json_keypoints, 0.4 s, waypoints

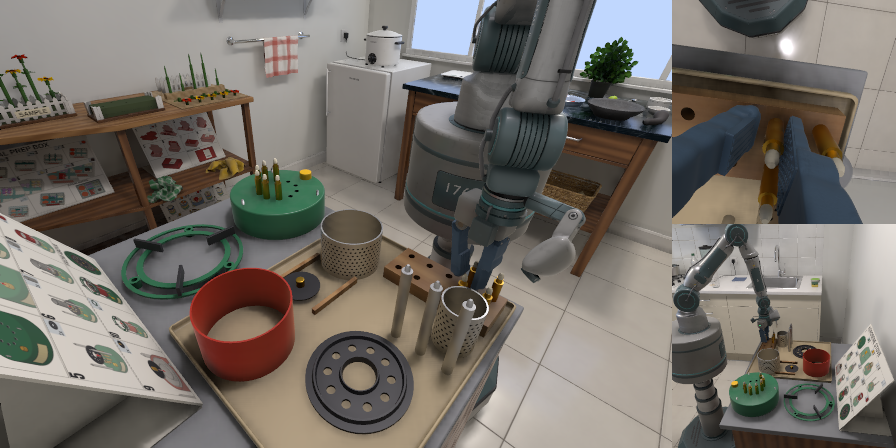R 424 59 54, 0 0 -100, 45 90 0, 22. Base. Camera 917 19 454, -75 -35 -56, -43 90 2
{"arm": {"points": [424.4, 59.2, 173.5, 415.1, 40.7, 53.5, 433.7, 77.9, 53.5]}, "base": [0.0, 0.0, 0.000]}

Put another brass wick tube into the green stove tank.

{"arm": {"points": [424.4, 59.6, 173.7, 418.4, 47.3, 53.7, 430.7, 72.0, 53.7]}, "base": [0.0, -0.1, 0.000]}
